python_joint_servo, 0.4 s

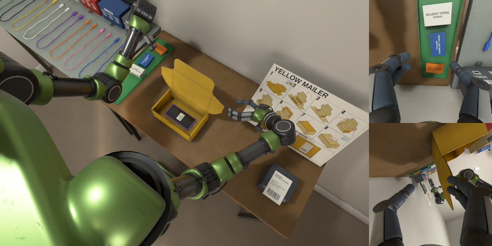R joints 24 20 82 59 -86 -161, 584 -220 944, -13 93 -35, -94 0 34, 65, tips 0 -42 145, 12 41 147, -12 41 146. L joints 5 27 93 -39 -107 -116, 610 329 946, 1 -4 -100, 8 100 -4, 79, tips 0 48 145, 12 -48 147, -12 -47 146. Torso joints 607. Base. Camera 135 -301 1757, 29 24 -93, 61 -79 -2
right.servo_j([0.419, 0.352, 1.436, 1.035, -1.506, -2.816])
right.gripper.move(0.065)
right.move_thumb(0.000, -0.042, 0.145)
right.move_index(0.012, 0.041, 0.147)
right.move_middle(-0.012, 0.041, 0.146)
left.servo_j([0.089, 0.478, 1.620, -0.685, -1.875, -2.019])
left.gripper.move(0.079)
left.move_thumb(0.000, 0.048, 0.145)
left.move_index(0.012, -0.048, 0.147)
left.move_middle(-0.012, -0.047, 0.146)
torso.move(0.607)
base.move(0.000, 0.000, 0.000)

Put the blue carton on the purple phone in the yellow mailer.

right.servo_j([0.419, 0.352, 1.435, 1.037, -1.506, -2.817])
right.gripper.move(0.066)
right.move_thumb(0.000, -0.042, 0.146)
left.servo_j([0.106, 0.445, 1.452, -0.729, -1.844, -1.758])
left.gripper.move(0.078)
left.move_index(0.012, -0.048, 0.146)
